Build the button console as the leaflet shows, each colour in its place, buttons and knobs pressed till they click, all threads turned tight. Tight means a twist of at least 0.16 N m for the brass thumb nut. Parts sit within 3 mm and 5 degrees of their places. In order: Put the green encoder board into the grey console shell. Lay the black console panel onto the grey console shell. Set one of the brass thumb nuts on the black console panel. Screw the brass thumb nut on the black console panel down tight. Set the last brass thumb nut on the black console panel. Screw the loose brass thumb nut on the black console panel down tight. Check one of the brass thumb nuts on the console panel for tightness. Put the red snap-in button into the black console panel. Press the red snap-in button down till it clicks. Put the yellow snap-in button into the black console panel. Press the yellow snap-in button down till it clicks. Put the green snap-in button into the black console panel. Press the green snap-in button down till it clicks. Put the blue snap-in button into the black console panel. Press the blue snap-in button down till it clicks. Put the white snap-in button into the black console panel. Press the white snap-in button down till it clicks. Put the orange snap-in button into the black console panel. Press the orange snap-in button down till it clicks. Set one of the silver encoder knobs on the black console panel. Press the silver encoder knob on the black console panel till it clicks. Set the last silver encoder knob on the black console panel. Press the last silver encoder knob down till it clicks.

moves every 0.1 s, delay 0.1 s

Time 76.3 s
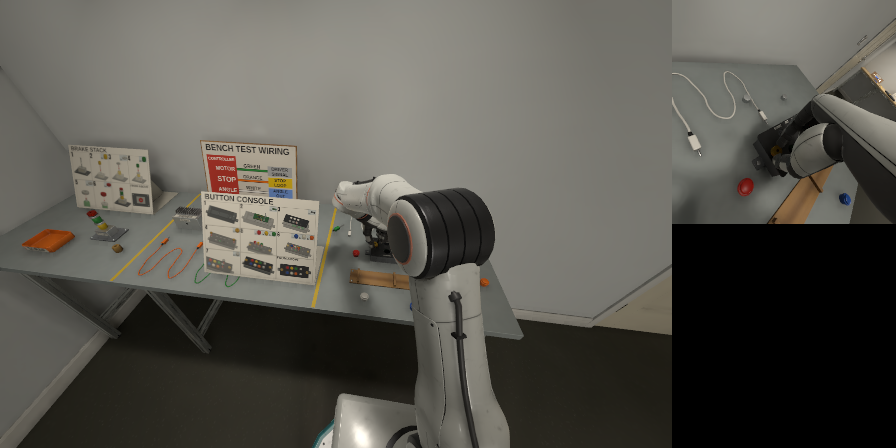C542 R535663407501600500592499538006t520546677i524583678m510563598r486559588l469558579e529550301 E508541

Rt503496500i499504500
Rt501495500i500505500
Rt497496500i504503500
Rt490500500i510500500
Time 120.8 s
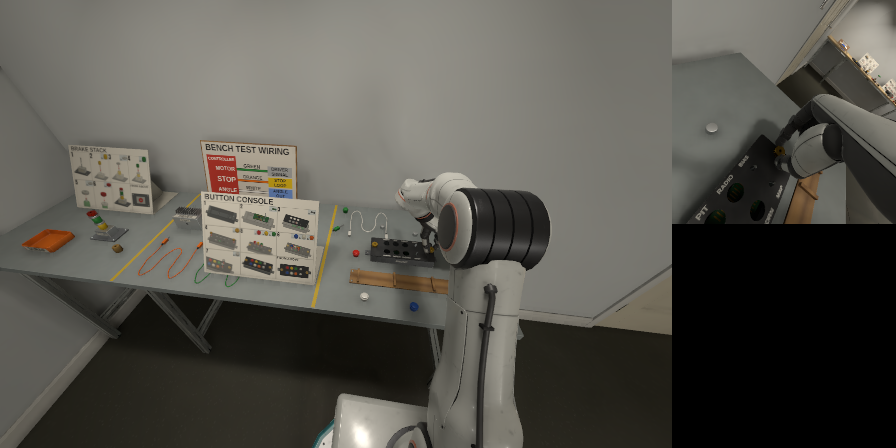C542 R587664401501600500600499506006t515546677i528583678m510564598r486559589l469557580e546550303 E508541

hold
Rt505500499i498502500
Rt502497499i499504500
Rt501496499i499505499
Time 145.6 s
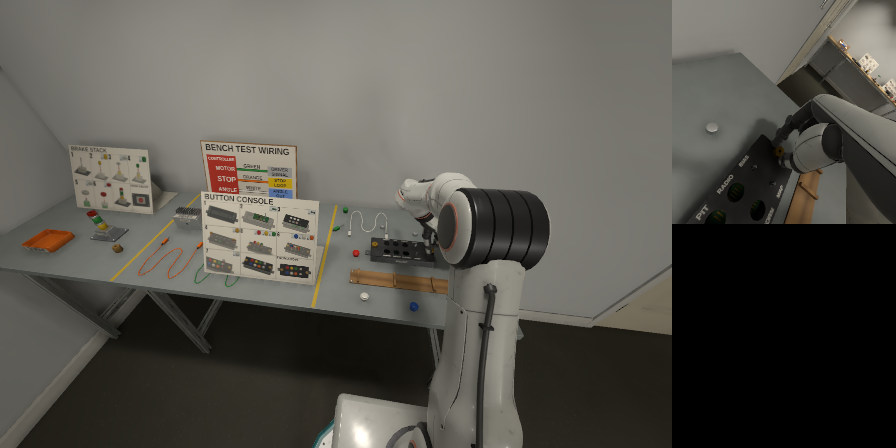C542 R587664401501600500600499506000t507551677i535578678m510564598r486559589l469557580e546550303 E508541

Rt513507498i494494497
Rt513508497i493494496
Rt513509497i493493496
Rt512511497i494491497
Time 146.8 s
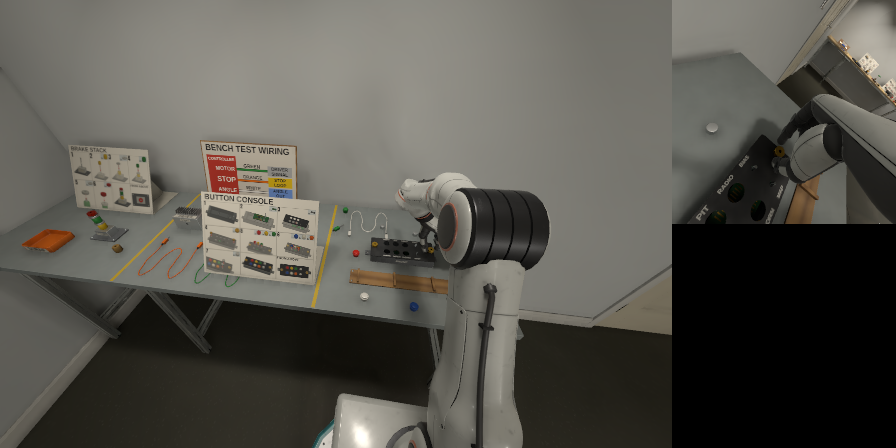C542 R587664401501600500600499506012t516542677i529588678m510564598r486559589l469557580e546550303 E508541

Rt492509500i508492500
Rt502510500i500491499
Rt508511499i494489498
Rt509510498i494489497
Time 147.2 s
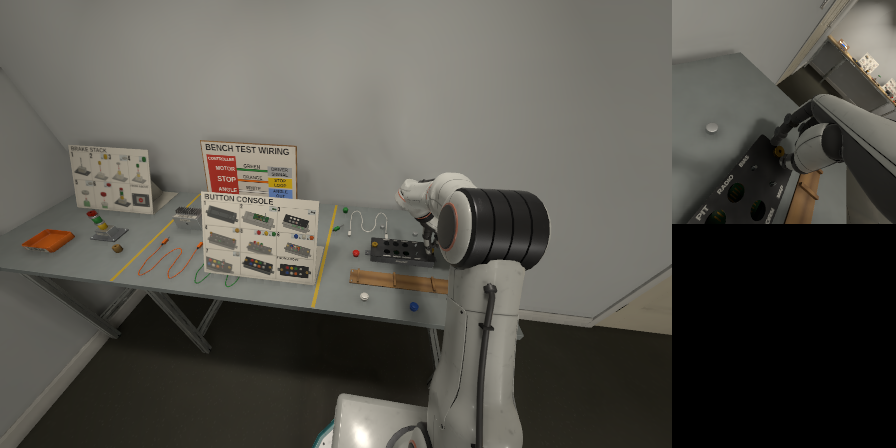C542 R587664401501600500600499506000t505552677i538577678m510564598r486559589l469557580e546550303 E508541

Rt510506499i496494498
R501500499i496494497
Rt512506499i495495497
Rt512506498i494495497
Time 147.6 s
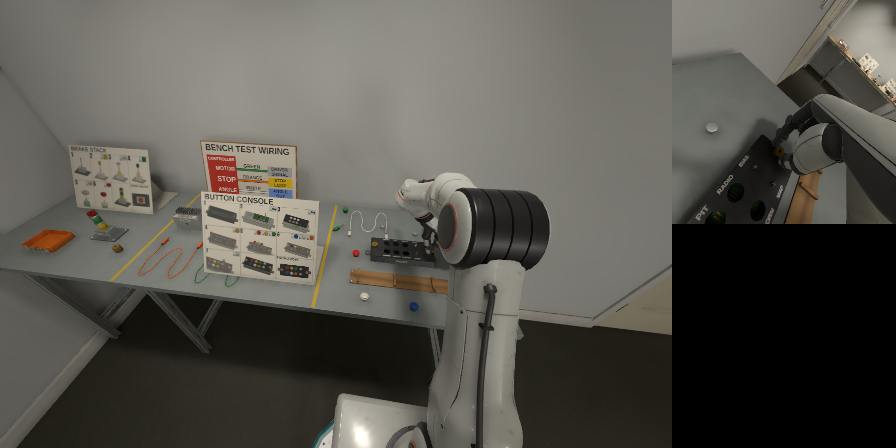C542 R587664401501600500600499506000t507551677i535578678m510564598r486559589l469557580e546550303 E508541

Rt513507498i493494497
Rt514509497i494493497
Rt513510497i494492497
Rt512512497
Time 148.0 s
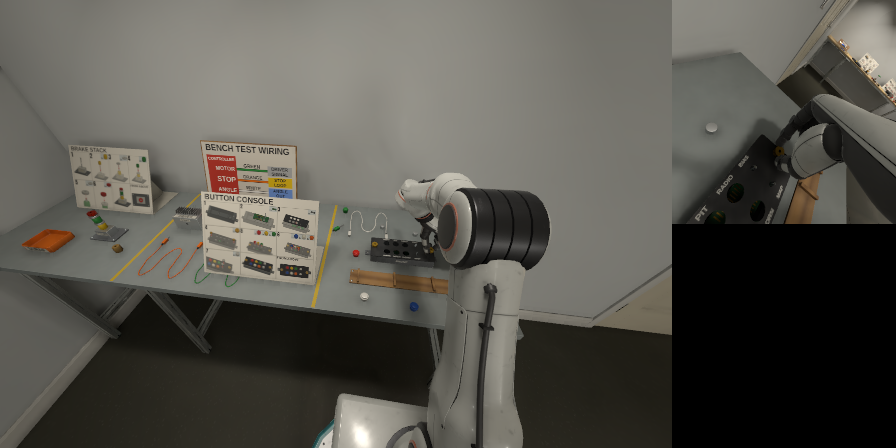C542 R587664401501600500600499506006t516546677i527583678m510564598r486559589l469557580e546550303 E508541

hold
R500499500t503499499i498503500
Rt502496499i498506500
Rt500496499i500505500
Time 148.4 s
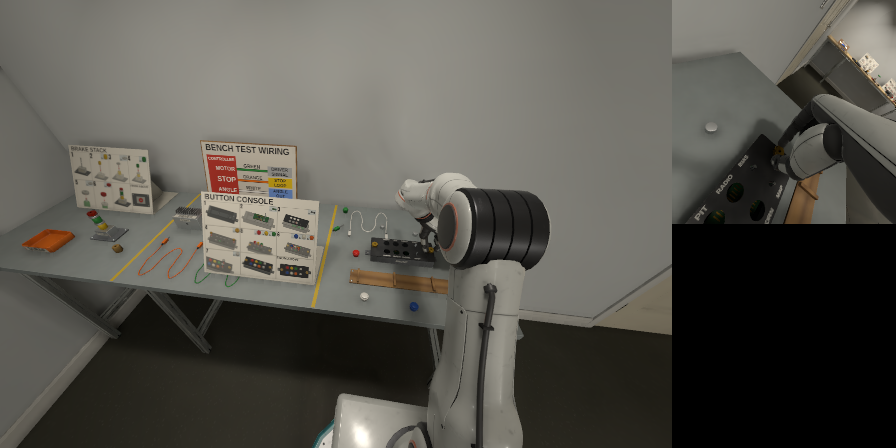C542 R587664401501600500600499506009t522544677i522585678m510564598r486559589l469557580e546550303 E508541

Rt493499500i507503500
Rt486504500i514497500
Rt483508500i515493500
Rt489509500i511491500
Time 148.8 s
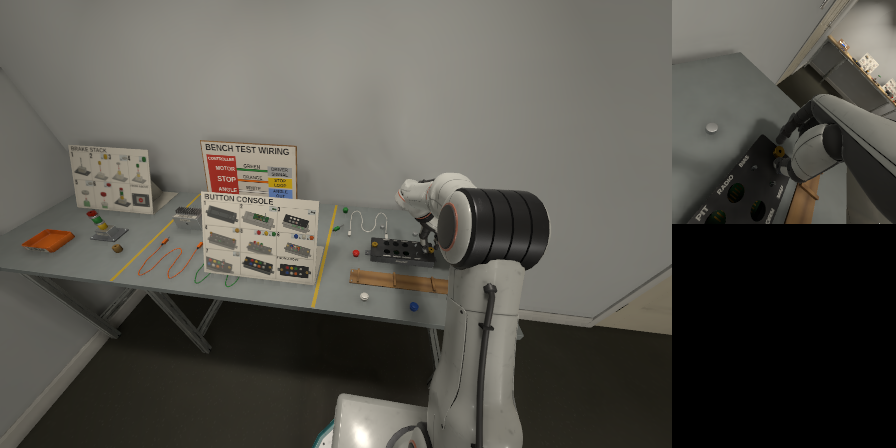C542 R587664401501600500600499506010t512544677i533587678m510564598r486559589l469557580e546550303 E508541

Rt498509500i503491499
Rt506511499i496490497
Rt509511499i493489497
Rt510507499i495494498
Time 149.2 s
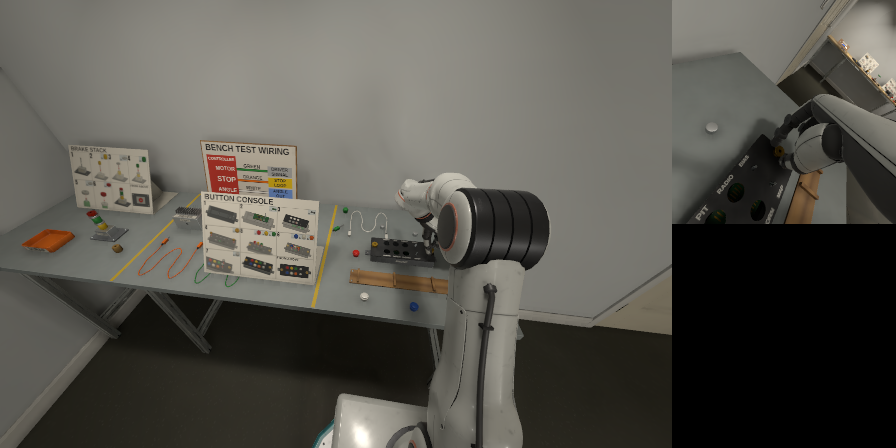C542 R587664401501600500600499506000t506552677i537576677m510564598r486559589l469557580e546550303 E508541

Rt510506499i496494498
Rt511506498i495494497
Rt511507498i494494497
Rt512508498i494494497
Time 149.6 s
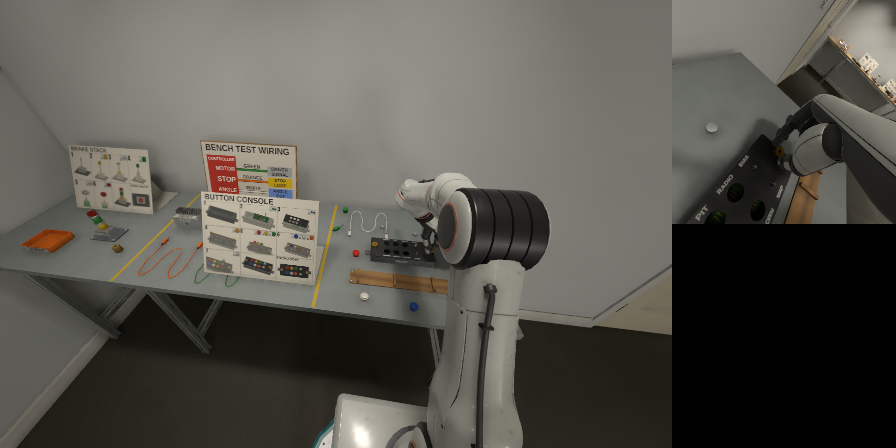C542 R587664401501600500600499506001t509549677i534579678m510564598r486559589l469557580e546550303 E508541

Rt513509497i494493496
Rt512510497i494492497
Rt512511497i495491497
hold
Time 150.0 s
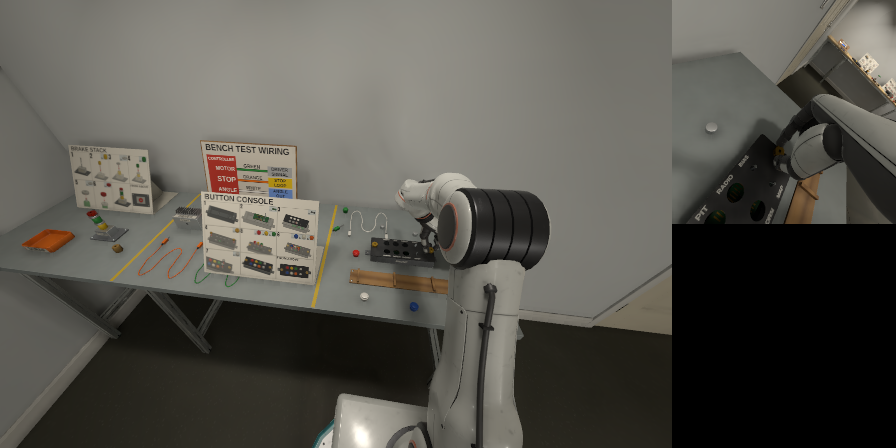C542 R587664401501600500600499506007t518545677i525583678m510564598r486559589l469557580e546550303 E508541

Rt504500500i498502500
Rt502497499i499505500
Rt501496499
Rt496498499i504503499
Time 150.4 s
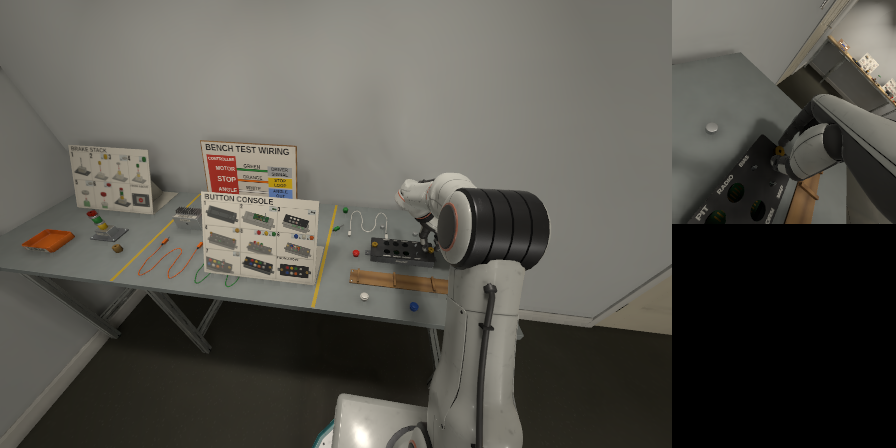C542 R587664401501600500600499506011t522543677i522586678m510564598r486559589l469557580e546550303 E508541

Rt488501500i511499500
Rt483506500i515495500
Rt485509500i513492500
Rt494510500i506492499
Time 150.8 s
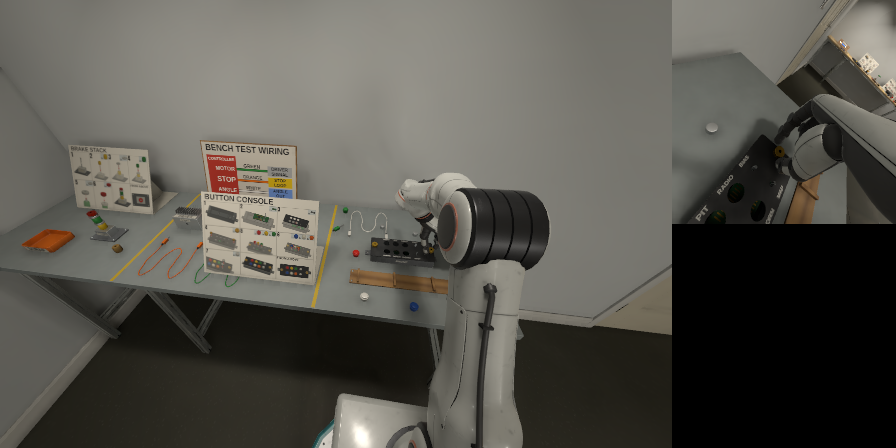C542 R587664401501600500600499506008t508545677i536585678m510564598r486559589l469557580e546550303 E508541

Rt503510499i498491498
Rt509511499i494489498
Rt511507499i495492498
Ri496494498
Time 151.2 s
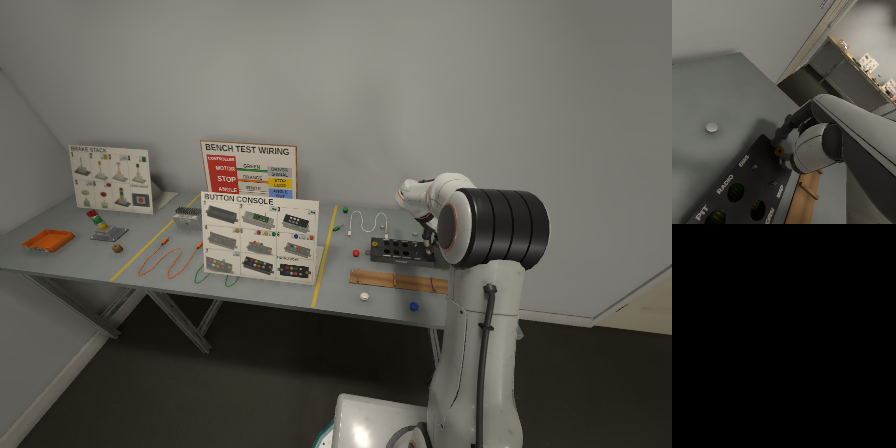C542 R587664401501600500600499506000t506553677i537577678m510564598r486559589l469557580e546550303 E508541

Rt511506499i496495497
Rt511506499i495495497
Rt512507498i494494497
Rt513508497i493494497
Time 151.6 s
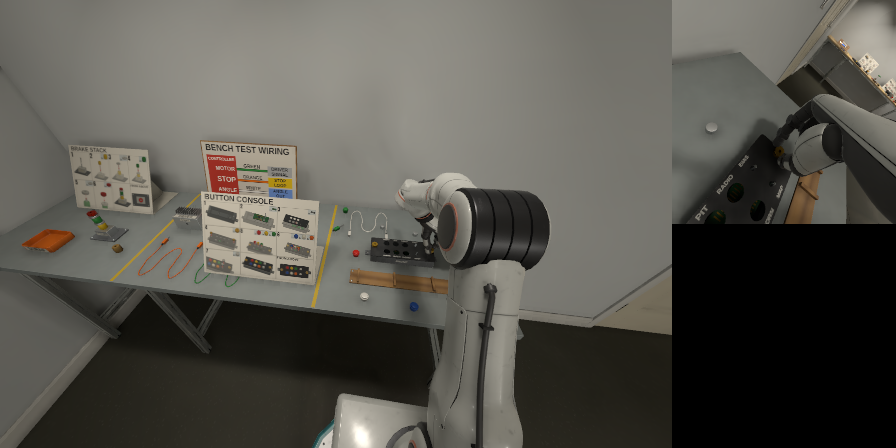C542 R587664401501600500600499506001t510549677i533580678m510564598r486559589l469557580e546550303 E508541

Rt513509497i493493497
Rt513510497i495492497
Rt511512497i497491497
Rt506501500i497501500
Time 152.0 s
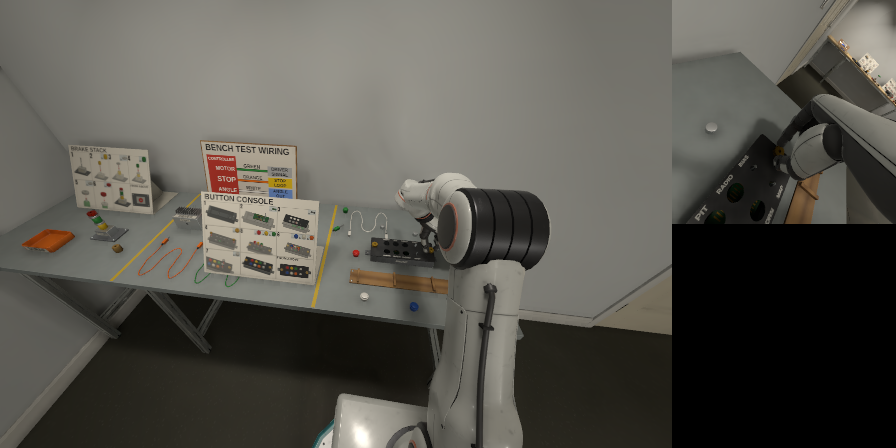C542 R587664401501600500600499506007t518545677i524583678m510564598r486559589l469557580e546550303 E508541

Rt504498499i498504500
Rt503496499i499505500
Rt500497500i502504500
Rt491500500i508501500
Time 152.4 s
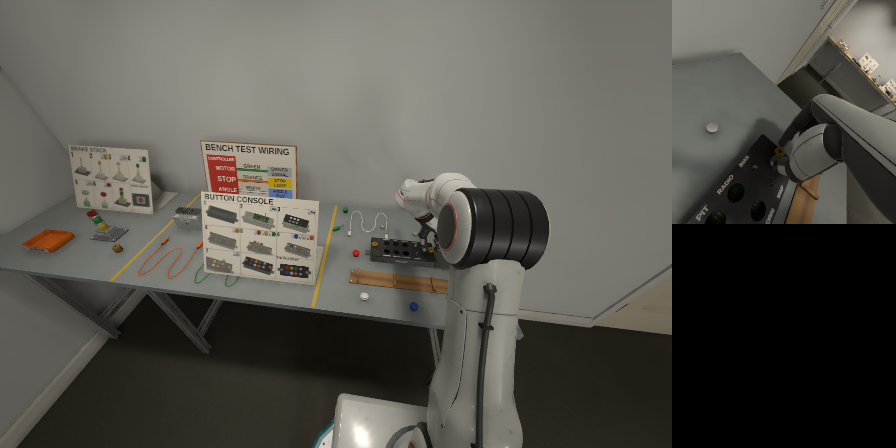C542 R587664401501600500600499506013t523542676i522587678m510564598r486559589l469557580e546551303 E508541

Rt484505500i514496500
Rt483509500i515492500
Rt490509500i509492500
Rt500510500i501491499
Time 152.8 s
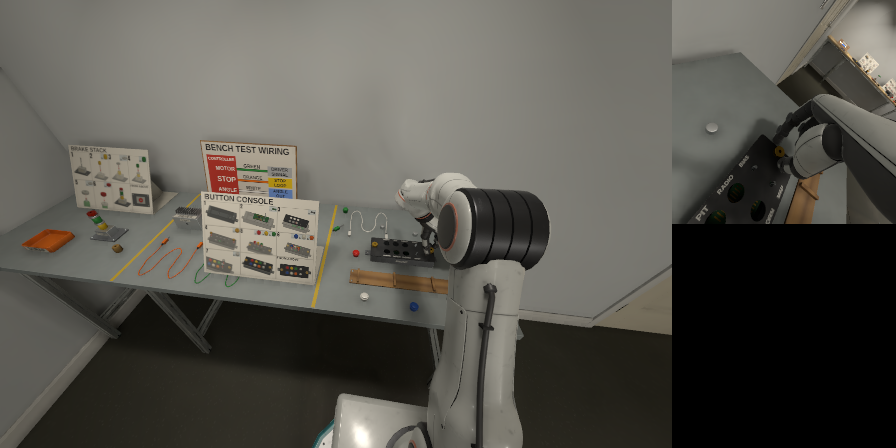C542 R587664401501600500600499506005t505547677i538583679m510564598r486559589l469557580e546550303 E508541

Rt507511499i495489497
Rt510511499i494489497
Rt510506499i495494498
Rt511506499
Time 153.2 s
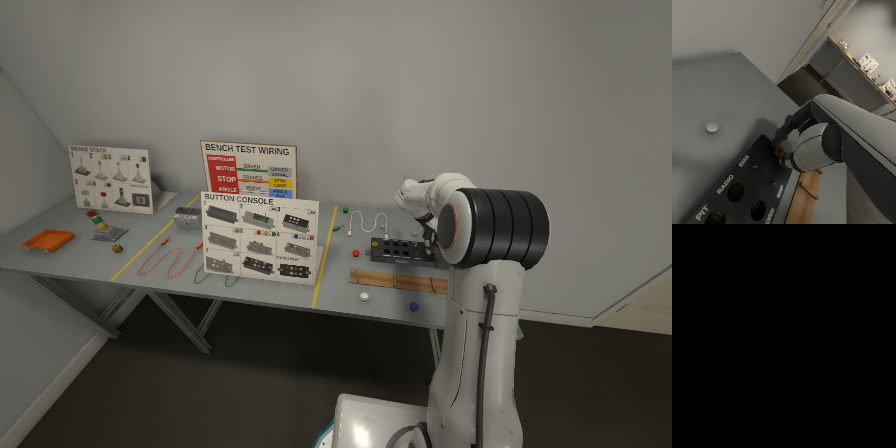C542 R587664401501600500600499506000t506553677i536577678m510564598r486559589l469557580e546550303 E508541

Rt511506498i495495497
Rt512506498i494494497
Rt513507498i494494497
Rt514508497i494493496
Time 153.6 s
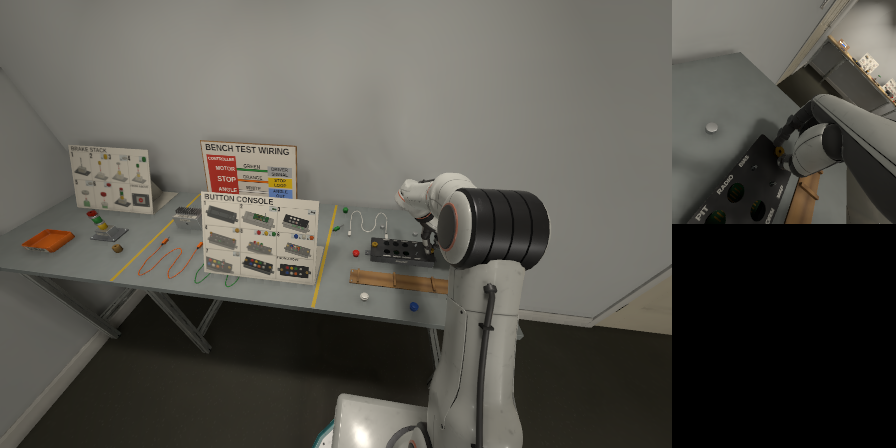C542 R587664401501600500600499506003t510548677i531581678m510564598r486559589l469557580e546550303 E508541

Rt513510497i494492496
Rt511512497
Ri498490497
Rt504499499i498502500
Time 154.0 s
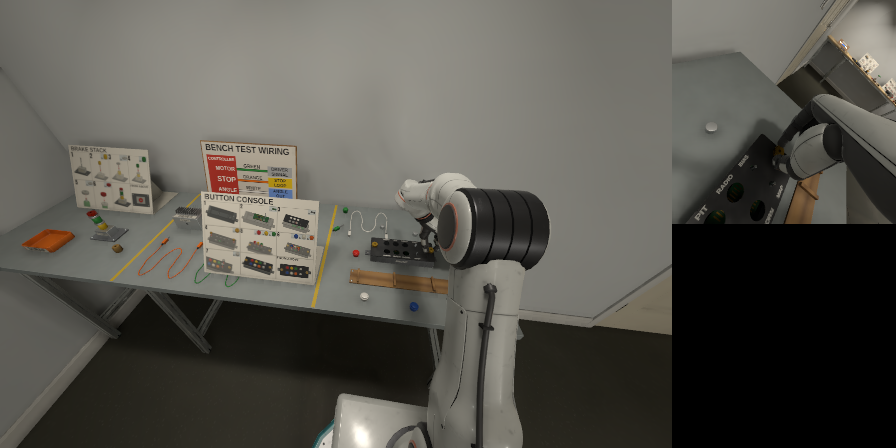C542 R587664401501600500600499506007t520545677i523583678m510564598r486559589l469557580e546550303 E508541

Rt503496499i499505500
Rt502496499i500505500
Rt494498500i505503500
Rt486503500i512499500
